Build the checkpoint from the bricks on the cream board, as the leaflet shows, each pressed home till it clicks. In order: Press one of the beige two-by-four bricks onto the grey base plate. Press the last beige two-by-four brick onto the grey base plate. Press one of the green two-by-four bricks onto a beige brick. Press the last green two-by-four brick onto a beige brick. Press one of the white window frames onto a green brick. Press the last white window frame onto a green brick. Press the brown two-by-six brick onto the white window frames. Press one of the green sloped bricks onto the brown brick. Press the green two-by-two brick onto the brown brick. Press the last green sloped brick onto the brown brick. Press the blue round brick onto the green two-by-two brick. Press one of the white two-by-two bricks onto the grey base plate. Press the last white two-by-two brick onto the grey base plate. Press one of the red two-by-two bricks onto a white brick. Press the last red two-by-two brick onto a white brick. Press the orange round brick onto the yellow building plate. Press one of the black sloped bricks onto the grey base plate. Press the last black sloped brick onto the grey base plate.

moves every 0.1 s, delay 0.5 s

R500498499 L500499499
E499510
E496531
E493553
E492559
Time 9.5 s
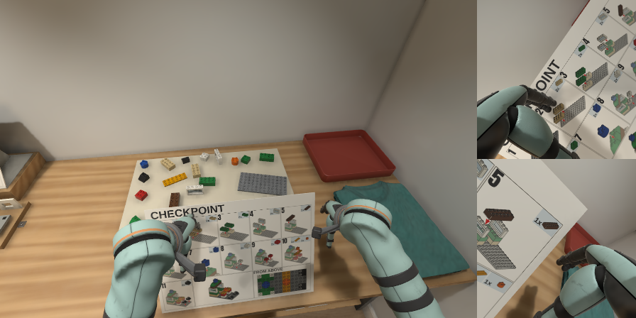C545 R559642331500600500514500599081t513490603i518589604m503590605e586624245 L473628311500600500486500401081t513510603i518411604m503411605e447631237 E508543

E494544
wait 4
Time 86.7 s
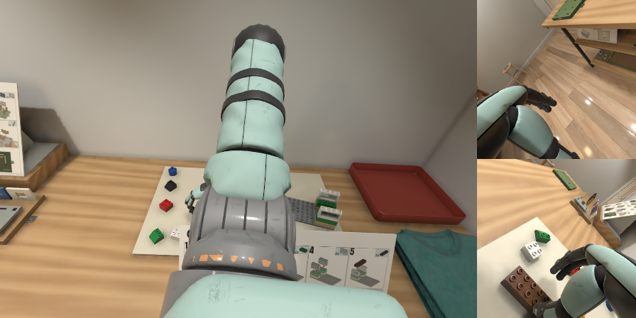C540 R482646364500600499400500504044t513512604i520567605m506568605e511531358 L427633197505600499599495489081t513510603i518411604m503411605e501633173 E416538

R501505499
R502512499501500500500
R502515499
R501514499t500503500i500497500m500498500
R500511499t500505500i500495500m500495500
R500507499t500505500
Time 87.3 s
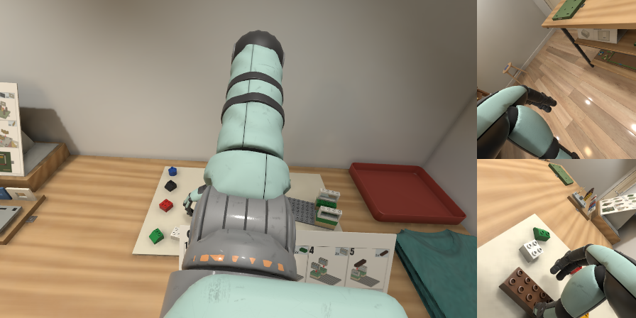C540 R481648364500600499400500505044t513512604i520567605m506568605e511533358 L427633197505600500599495489081t513510603i518411604m503411605e501633173 E416538

Rt500504500i500496500m500495500
R500500499t500504500i500496500m500495500
Rt500504500i500496500
R500496499i500496500m500496500
R502487499t500499500i500499500m500501500
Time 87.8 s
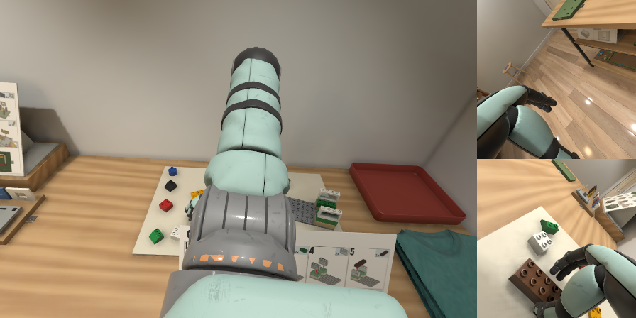C540 R482655364500600500400500505037t513515604i520564605m506565605e511540360 L427633197505600499599495489081t513510603i518411604m503411605e501633173 E416538

R508478500t500505499i500499500m500498499
R524473502500502500500t501511497i500497499m500496498
R540472504500503500500t501516497i499494499m499493498
R552477505500503500500t501514497
R557482506499503500500i499493498m499492498
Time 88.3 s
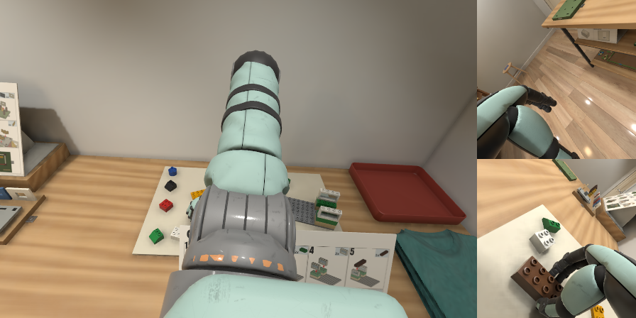C540 R482655364500600500400500505029t513518605i520559605m506559605e511538360 L427633197505600499599495489081t513510603i518411604m503411605e501633173 E416538

R560485507499503500500i500492498m500492498
R561487506500503500500
R561488506500503500500
R560488506500504500500
R560489506500504500500
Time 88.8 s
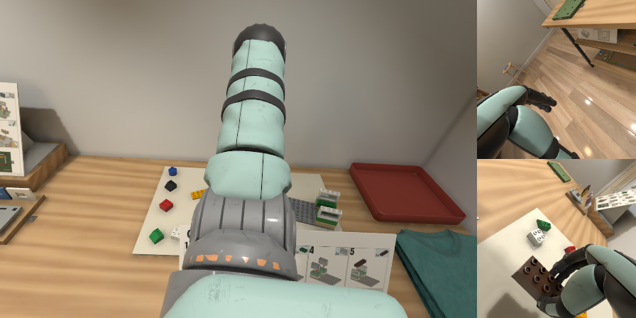C539 R501642367500600500400500510027t513520604i519560605m505560605e512528356 L427633197505600500599495489081t513510603i518411604m503411605e501633173 E416538

R561490506501504499500
R562490506501503499500
R561490506500503500500e523539503
R560491506500504500500e530541499
R558493506501504499500e537536493
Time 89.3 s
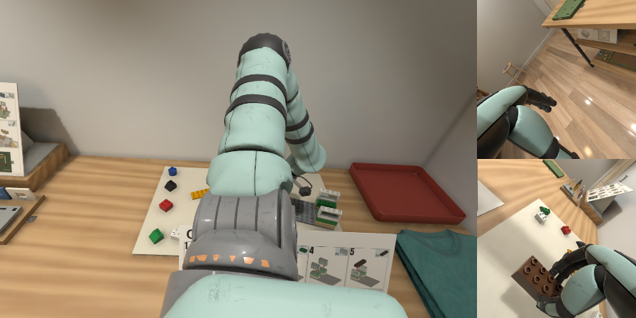C540 R534636370500600500401500516027t513520604i520559605m505559605e516536359 L427633197505600500599495489081t513510603i518411604m503411605e501633173 E416538

R553496505501503499500
R543499504501503499500
R528503501
R514507500
R505505499
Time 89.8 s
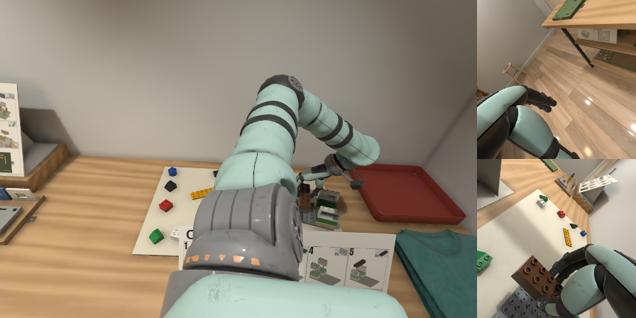C540 R567631374499600499403500523027t513520604i520559605m505559605e531556359 L426634197505600500599495489081t513510603i518411604m503411605e501633172 E416538

hold
hold
hold
R499500498501500500500
R498503498501499500500
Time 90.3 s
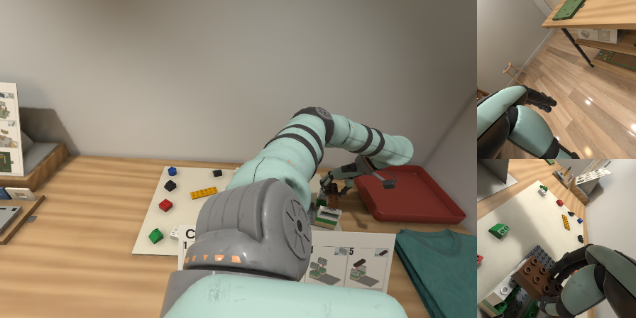C540 R584633376500600499403500526027t513520604i520559605m505559605e543564353 L426633197505600500599495489081t513510603i518411604m503411605e500633173 E416538

R498503498
R499502499
hold
hold
hold
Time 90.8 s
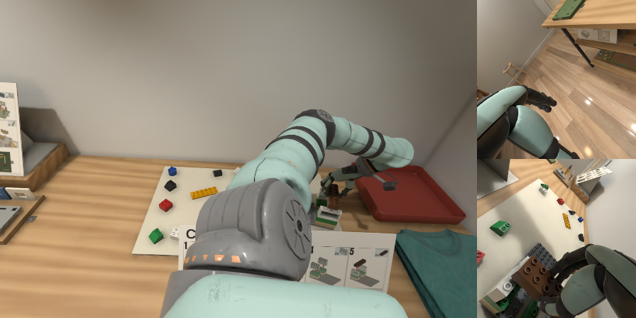C540 R584633376500600500403500526027t513520604i520559605m505559605e543565353 L426633197505600499599495489081t513510603i518411604m503411605e500633173 E416538

R500502499t500517495i498491498m500491497
R500505499t502528490i498486496m499486495
R500508499t503533486i498483494m499483493
R500509499t503533486i498482495
R499507500m499483493
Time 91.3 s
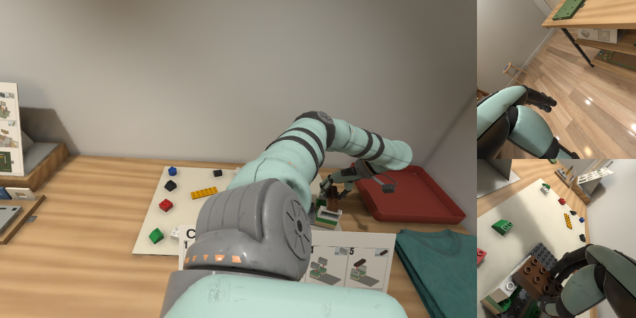C539 R584635376500600501403500525027t513520604i520559605m505559605e543565353 L427633197505600500599495489081t513510603i518411604m503411605e501633173 E416538

Rt504533486i498483495
R500507500
hold
R500506500t503526491i499487497m500487496
R500503500t501509498i500496499m500495499
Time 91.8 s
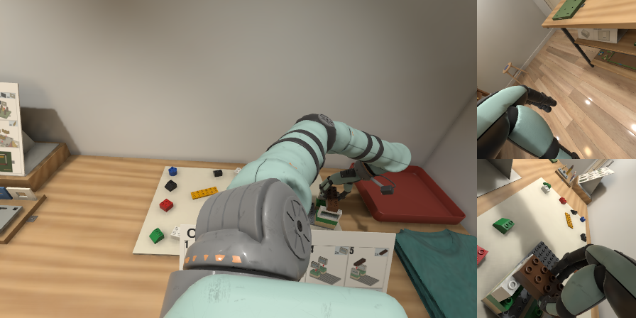C539 R584636377500600501403500525025t513520604i519558605m505558604e544566354 L427633197505600500599495489081t513510603i518411604m503411605e501633174 E416538

R500499499t500499500i500501500m500501500
R500499499t500499500i500501500
R500499499t500499500i500502500m500501500
R499497498t500498500i500502500m500502500
R499495498t500493500i500505500m500506500
R497488498501499500500i500506500m500507500
R492480498501496500500t500497500i500503500m500504500
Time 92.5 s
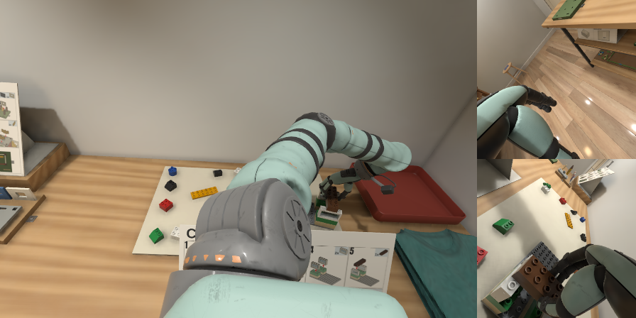C540 R584636376500600501403500525029t513518604i520560605m505560605e543566353 L427633197505600499599495489081t513510603i518411604m503411605e501633173 E416538

R477480495500488500500t500498500i500502500m500503500
R461485492499479500500m500500501
R452492491499474500500
R448497491499472500500
R448500490499471500500
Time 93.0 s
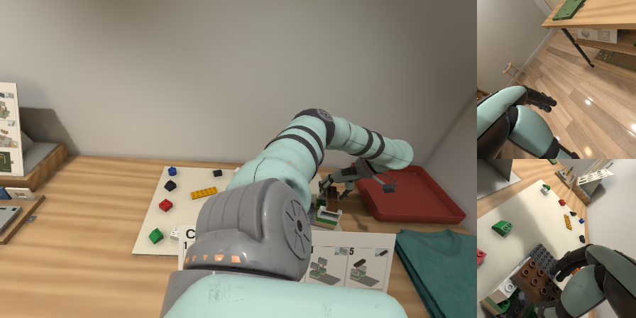C540 R582631375500600502403500522042t513512604i520566605m505567605e541562355 L426633197505600499599495489081t513510603i518411604m503411605e500633173 E416538

R448501489499471500500
R448502489499470501500
R448503490498470501500
R448504490499471500500
R448504490499471500500
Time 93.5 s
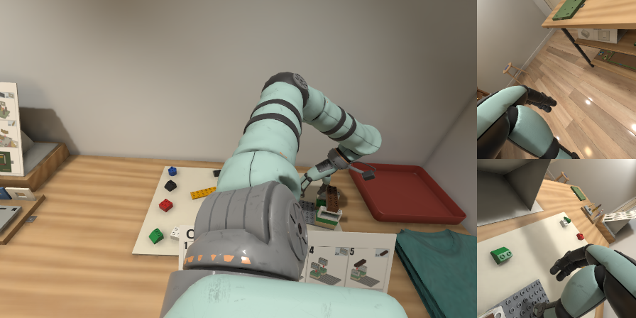C540 R558628371500600502403501476043t513512604i520567605m505567606e523545360 L427633197505600499599495489081t513510603i518411604m503411605e501633173 E416538

R448504490499471500500
R448505491500471500500e496485494
R448505491500472500500
R449505490500472500500
R450505490500471500500
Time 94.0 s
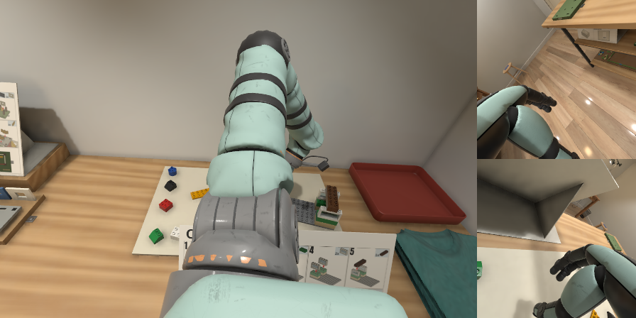C540 R530631365499600501430500428043t513512604i520567605m505567606e512529357 L427633197505600499599495489081t513510603i518411604m503411605e501633173 E416538

R449505489499472500500
R449506489499472500500
R449506490500472500500
R450507490500472500500
R450507490500471500500
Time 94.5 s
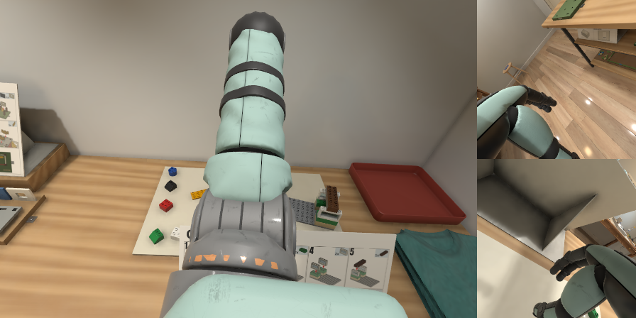C540 R501635360500600500478500402043t513512604i520567605m505567606e509525355 L426633197505600499599495489081t513510603i518411604m503411605e501633173 E416538

R451507491501472501500
R452508491501473501500
R457509491501475500500
R464510492501479500500
R476511494501486500500
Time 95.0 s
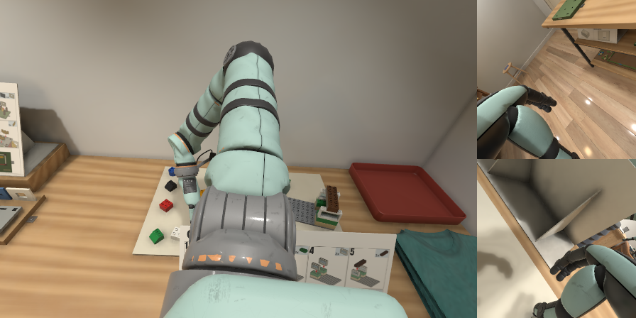C540 R473639355500600499532499405043t513512604i520567605m505567606e507542361 L427633197505600499599495489081t513510603i518411604m503411605e501633173 E416538

R489511496501493500500
R498506498500497500500
hold
hold
hold
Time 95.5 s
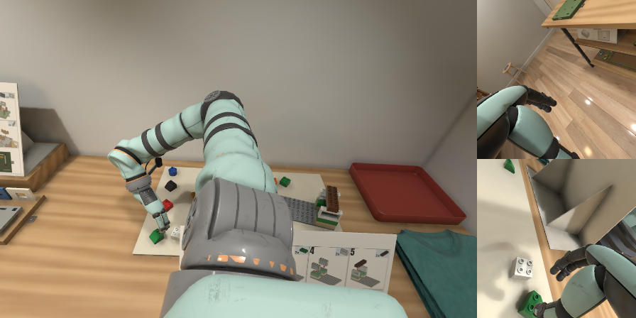C540 R452645351500600500567500426043t513512604i520567605m505567606e495563362 L427633197505600499599495489081t513510603i518411604m503411605e501633172 E416538

hold
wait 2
R502498499
hold
hold
R501499499
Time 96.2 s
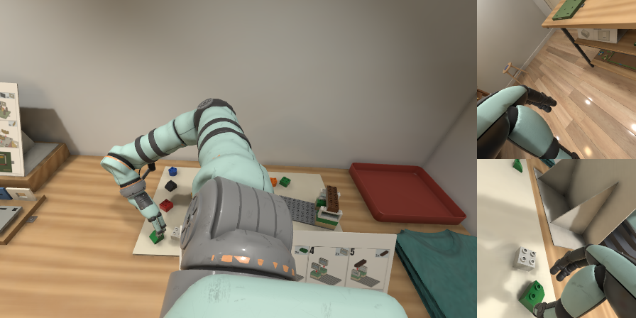C540 R451647351500600500569499428043t513512604i520567605m505567606e493565362 L427633197505600499599495489081t513510603i518411604m503411605e501633173 E416538

hold
R501502499
R502508499
R503513499
R502515499
R501513499501499501500t500505500i500495500m500494499
R501509498
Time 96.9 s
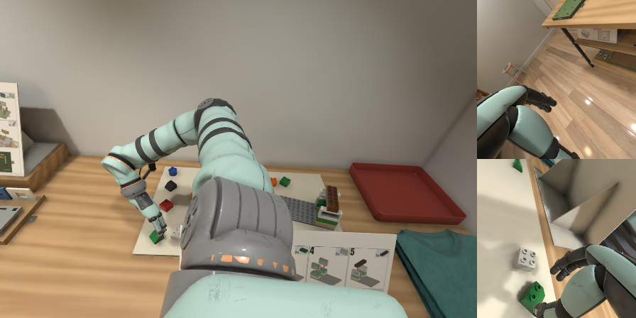C540 R451647351500600500569499428043t513512604i520567605m505567606e493566362 L427633197505600499599495489081t513510603i518411604m503411605e501633173 E416538

R501504499t500505500
R500501499t500504500i500496500m501496500
Rt500504500i500496500m501496500
Rt500504500i500496500m500496500
R503492500500501500500t500499500i500496500m500501500
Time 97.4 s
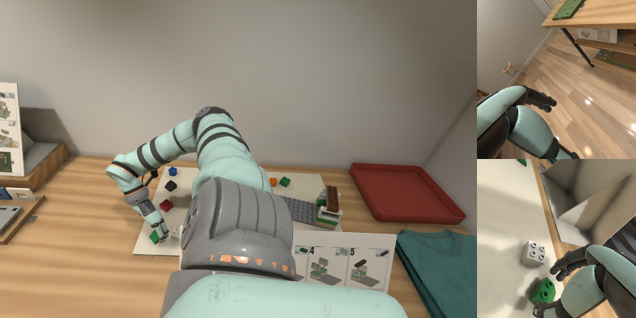C540 R452655351500600500570500428038t513513604i520564605m505564605e492571361 L427633197505600499599495489081t513510603i518411604m503411605e501633172 E416538

R506481500500503500500t500503500i500499500m500499500
R516475503500509500500t500510498i500497499m500496499
R533475506500517500500t501516497i499495499m500493498
R545477509499524500500
R550481510499527500500t501515496i499492498m499492497
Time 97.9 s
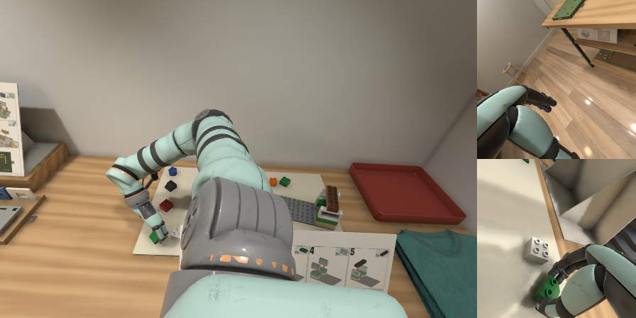C540 R451656351500600500570500428029t513517605i520559605m506559605e492570361 L427633197505600499599495489081t513510603i518411604m503411605e501633173 E416538

R551484510499528499500
R551486510499528499500
R551487511500529500500m500492498
R551488512500529500500
R551489512500528500500
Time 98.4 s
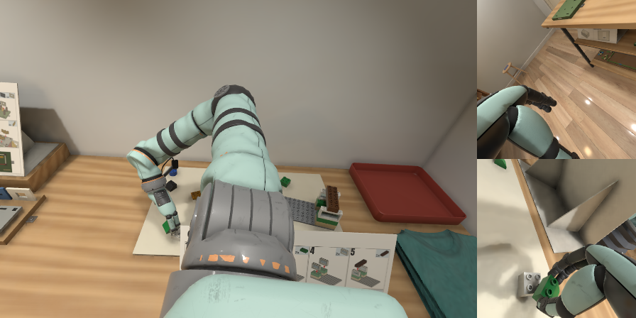C540 R467644354499600500546500411027t513519604i519559605m506559605e507549362 L427633197505600500599495489081t513510603i518411604m503411605e501633172 E416538

R552489512500528500500
R552489512500528500500
R551490512500528500500
R550491511500529499500
R550491510500529499500
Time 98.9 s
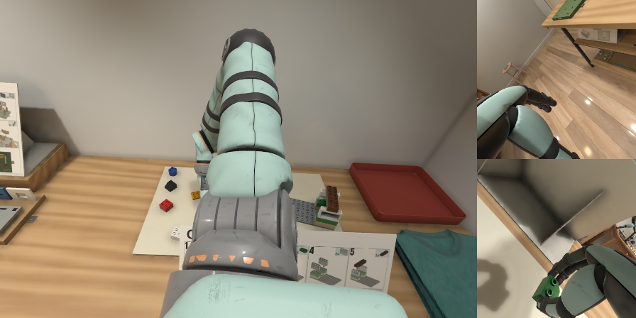C539 R495638361500600500493500400027t513519604i520558605m505558605e507528357 L427633197505600500599495489081t513510603i518411604m503411605e501633173 E416538

R551490510500528500500
R551491511500527500500
R551492511501528500500
R551492510501528500500
R551492510500528499500
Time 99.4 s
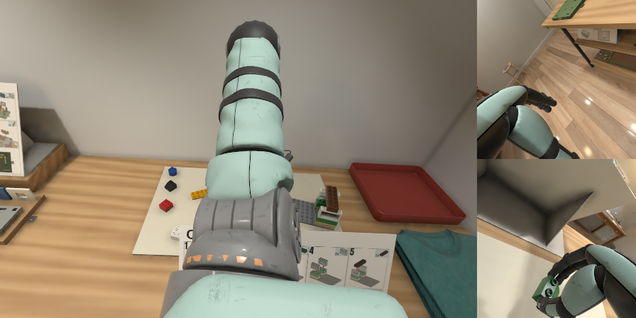C540 R523633368500600500442500419027t513519604i520558605m506558605e511530357 L426633197505600500599495489081t513510603i518411604m503411605e501633172 E416538

R551492510500529499500
R550493510501529500500e533531496
R550494510501528500500
R547496509500526500500
R541497507501524500500
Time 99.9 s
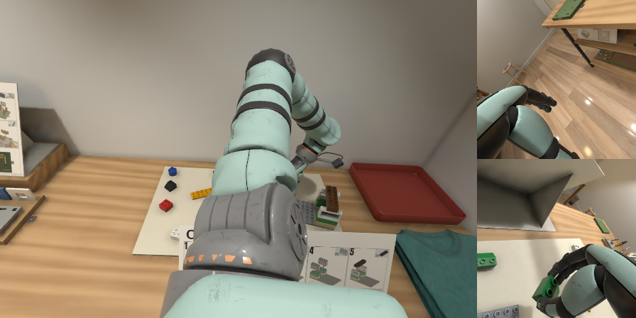C540 R551629374500600500408500460027t513519604i520558605m506558605e522543360 L426633197505600500599495489081t513510603i518411604m503411605e501633172 E416538

R530501505501518499500
R518506502501511499500
R508507501500506500500
R501503500500503500500
R499500499
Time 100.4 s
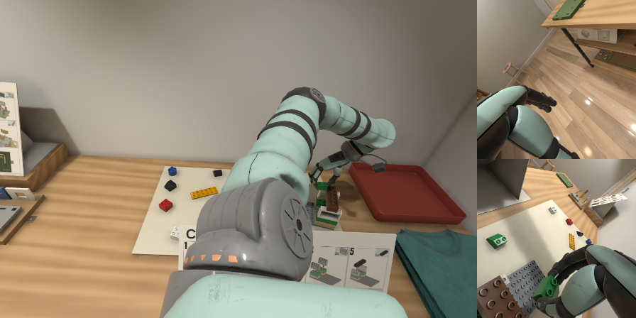C540 R578625381500600499401500510027t513519604i520558605m506558605e542558354 L426633197505600500599495489081t513510603i518411604m503411605e500633173 E416538

hold
hold
hold
hold
R497498498
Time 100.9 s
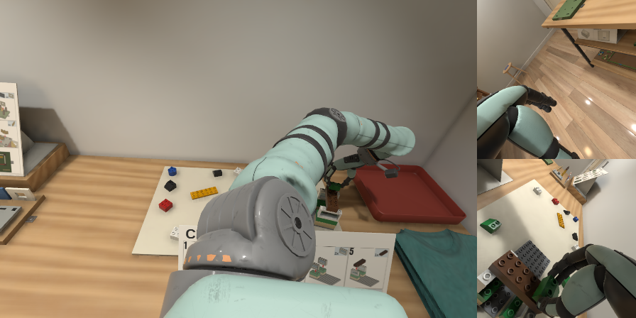C540 R586628382500600500403500526027t513519604i520558605m506558605e547562351 L426633197505600499599495489081t513510603i518411604m503411605e500633173 E416538

hold
hold
hold
R498501499502500500500
R498503499504500500500
R498503499
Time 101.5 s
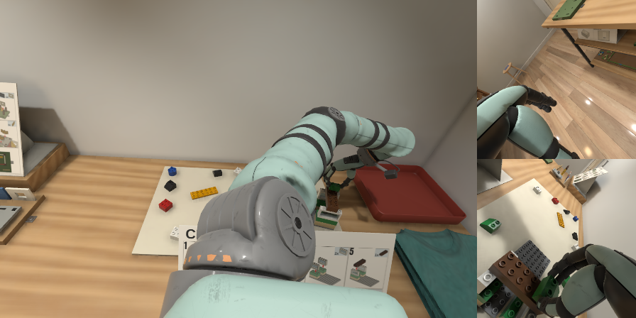C540 R585628382500600500403500526027t513519604i520558605m506558605e546561352 L426633197505600499599495489081t513510603i518411604m503411605e500633173 E416538

R498502499
Rt502515497
hold
hold
R499503499t503525492i499489497m499488495
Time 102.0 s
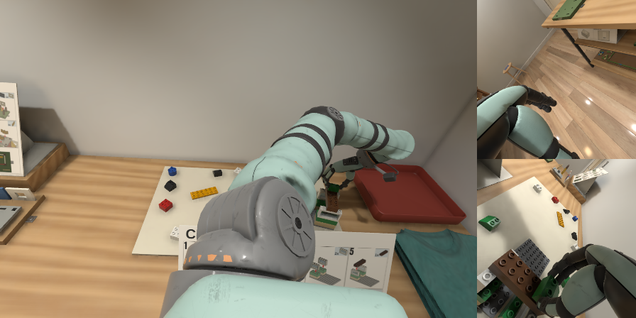C540 R585630382500600503403499526027t513519604i520558605m506558605e546562352 L426633197505600499599495489081t513510603i518411604m503411605e500633173 E416538

R499507499t505535486i498483495m499483493
R499509499t504535485
R499511500
Rt504535485
hold
hold
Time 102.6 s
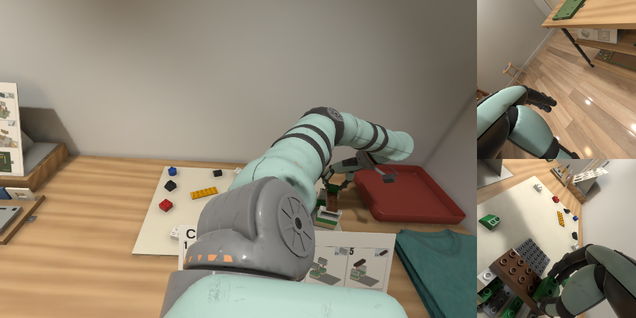C539 R585631382500600503403499526026t513519604i520558605m505558605e546563352 L426633197505600500599495489081t513510603i518411604m503411605e501633173 E416538

R499504499t503527490i499487496m500487495
R499499499500500500500t501510498i500496499m500495499
R499499499t500499500i500501500m500501500
R499499499t500499500i500501500
R499498498t500499500i500502500m500502500
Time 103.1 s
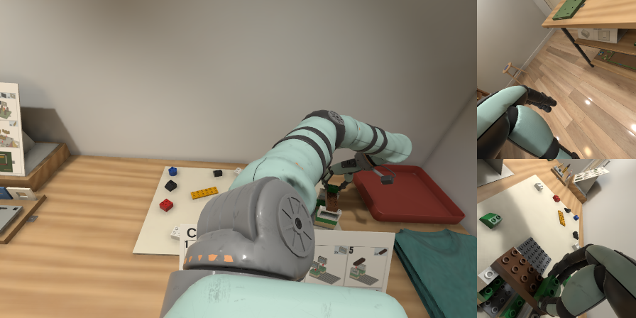C539 R585631383500600504403499526025t512520604i519557605m505558604e547563353 L427633197505600500599495489081t513510603i518411604m503411605e501633174 E416538

R499496498t500499500i500502500m500502500
R499488500t500494500i500506500m500506500
R496481503501501500500t500496500i500504500m500504500
R484485514502506499500t500495500i500506500m500506500
R472494528504511498500i501503500m500503500
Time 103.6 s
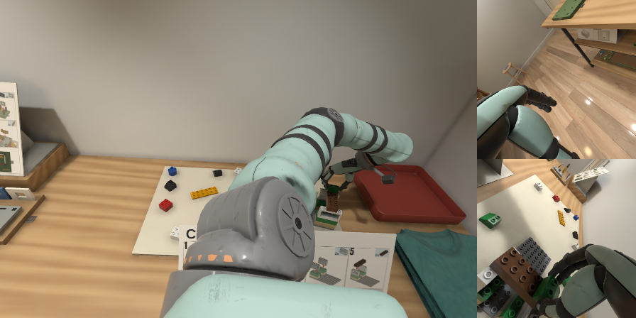C540 R585631382500600504403499526030t512517604i519559605m505559605e546562352 L426633197505600499599495489081t513510603i518411604m503411605e501633173 E416538

R465508536505514497500e469494514
R463519539505515497500t501500500
R463525539506515497500
R465526537506515497500
R469525532505513497500
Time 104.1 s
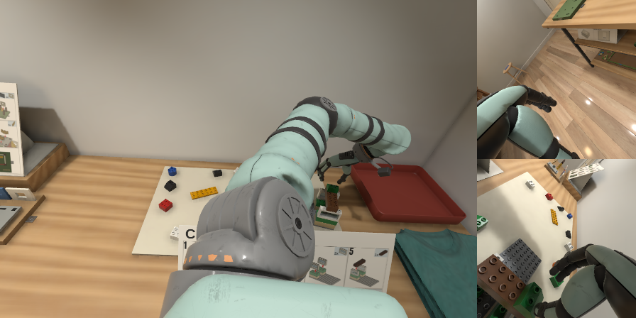C539 R578626389502600507406499534042t512512604i519566605m505566605e538556356 L426633197505600500599495489081t513510603i518411604m503411605e500633173 E416538

R475524525504510497500
R485520515502506498500
R493515507501503498500
R497508502501501499500
hold
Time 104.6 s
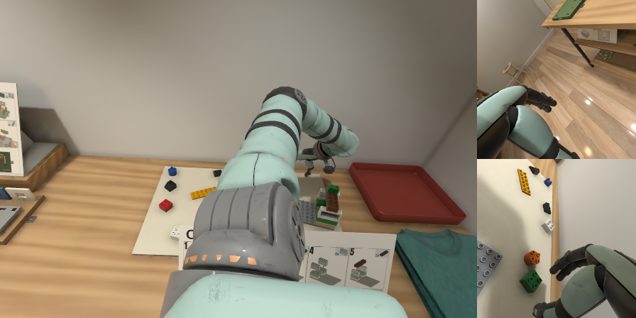C540 R560640410510598515419500558043t513511604i520567605m505567605e526556360 L426633197505600499599495489081t513510603i518411604m503411605e501633172 E416538

hold
hold
R499505498500499500500
R498512498500498500500
R498515498
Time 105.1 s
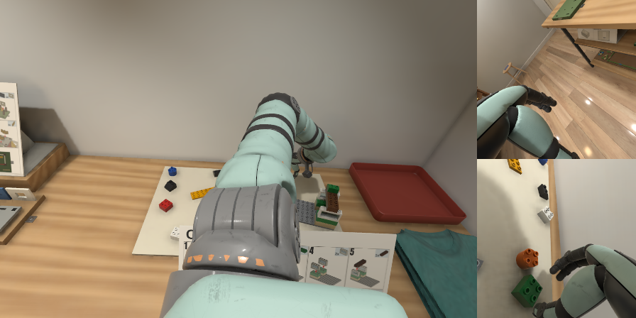C540 R556647415513598516423500563043t513511604i520567605m505567605e525559360 L426633197505600499599495489081t513510603i518411604m503411605e501633172 E416538

R499514498t500503500i500498500m500498500
R499511499t500505500i500495500m500496500
R499507499t500505500m500496500
R500502499t500504500i500496500m500496500
R500500499t500504500i500496500m500496500
Rt500504500i500496500m500496500
